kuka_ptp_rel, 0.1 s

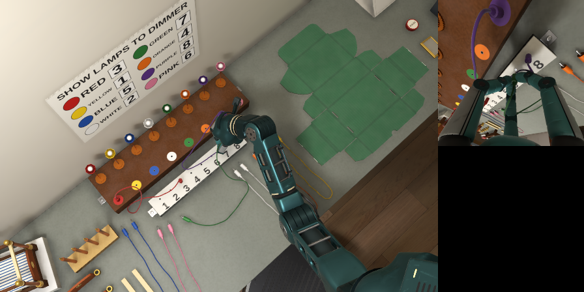R joints 43 32 80 28 -71 161, 528 -303 855, 18 16 -97, -94 33 -12, 4, tips 0 -6 151, 16 9 152, -6 3 150. Torso joints 647. Base. Camera 352 89 2211, 13 -27 -96, -91 -41 0

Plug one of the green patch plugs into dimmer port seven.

GRIP(18.3)
